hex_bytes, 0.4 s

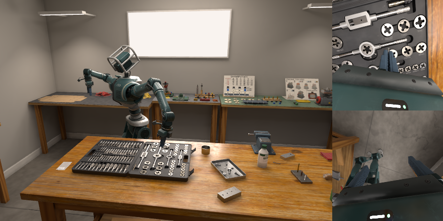R -756 516 2294, 0 100 -1, -45 1 89, 110. L -31 675 1442, -21 97 13, 57 1 82, 3. Base. Camera 756, 0 29 96, 100 1 0

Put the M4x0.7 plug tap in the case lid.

80080080080080080000099175A7C17E080E86BFFF800800800
